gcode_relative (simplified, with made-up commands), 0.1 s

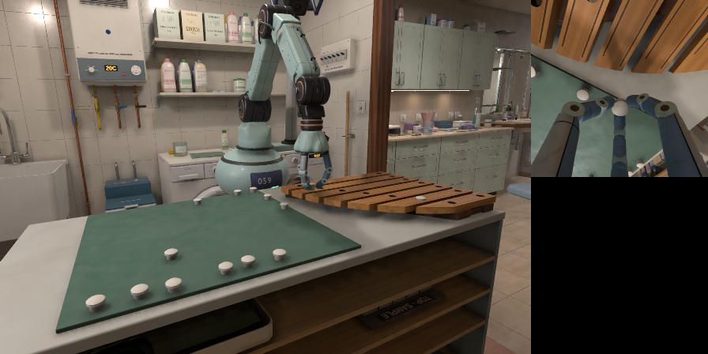R 512 -65 90, 0 -1 -100, 100 0 0, 20, tips 0 -17 146, 17 10 146, -15 9 146. Base. Camera 1203 -534 294, -88 42 -21, 43 90 -3

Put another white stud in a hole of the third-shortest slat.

G91 G1 X4.6 Y23.0 Z-0.7 A0.0 B0.0 C0.0 S5.0
